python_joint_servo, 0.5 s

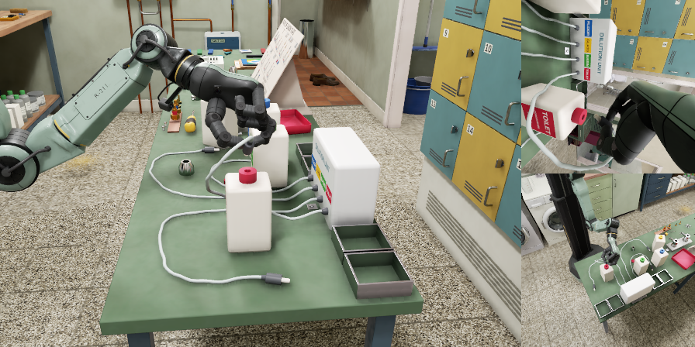R joints 10 14 117 -39 -78 -37, 596 -266 209, -8 -84 -54, 100 -9 -1, 5, tips 24 38 129, 25 69 131, 8 55 75, -14 52 67. Torso joints 647. Camera 293 -928 516, 39 81 -45, 90 -44 0
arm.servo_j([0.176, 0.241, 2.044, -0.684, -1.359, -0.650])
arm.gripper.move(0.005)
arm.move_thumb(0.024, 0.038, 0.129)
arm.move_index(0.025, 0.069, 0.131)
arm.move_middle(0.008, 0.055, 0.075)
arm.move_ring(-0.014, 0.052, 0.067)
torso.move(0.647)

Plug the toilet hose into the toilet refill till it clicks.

arm.servo_j([0.124, 0.194, 1.995, -0.854, -1.246, -0.621])
arm.gripper.move(0.000)
arm.move_thumb(0.023, 0.047, 0.125)
arm.move_index(0.026, 0.061, 0.126)
arm.move_middle(0.008, 0.054, 0.075)
arm.move_ring(-0.014, 0.052, 0.068)
